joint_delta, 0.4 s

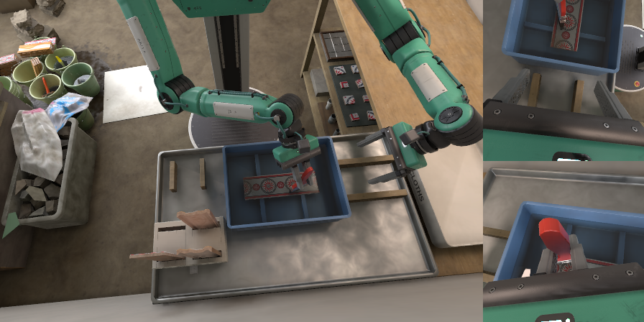R joints 32 -9 -55 88 -6 -76 39, 608 184 908, 67 25 -70, 35 -94 0, 19. L joints 26 44 -12 92 82 -99 110, 572 358 935, 0 -57 -82, -100 -1 0, 100. Torso joints 697. Base. Camera 815 12 1570, -40 0 -92, 7 100 -3

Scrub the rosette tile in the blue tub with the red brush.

R536455460427498514550481 L500500500500500500501500 B500500500
